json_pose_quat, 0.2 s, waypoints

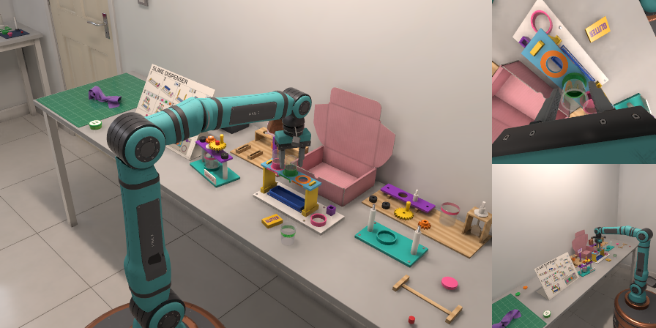R 606 -54 962, 0 1 -100, -87 49 0, 54. Base. Camera -519 -999 1838, 60 62 -51, 72 -69 0
{"arm": {"position": [0.606, -0.054, 0.962], "rotation": [0.004, -0.503, 0.864, 0.003], "gripper": 0.054}, "base": [0.000, 0.000, 0.000]}

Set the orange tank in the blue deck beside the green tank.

{"arm": {"position": [0.607, -0.053, 0.987]}}
